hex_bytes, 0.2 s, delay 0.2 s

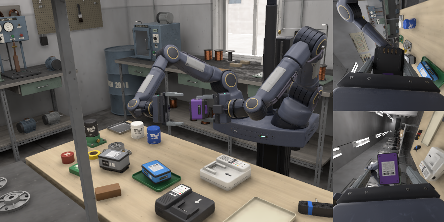R 29 421 1227, 83 -13 -55, -2 97 -25, 104. L 110 420 1224, -82 13 56, -1 97 -25, 75. Base. Camera 676, -2 33 94, 100 6 0

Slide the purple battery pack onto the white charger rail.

8027FC96C8008008000E58008007FA800800800690800800800
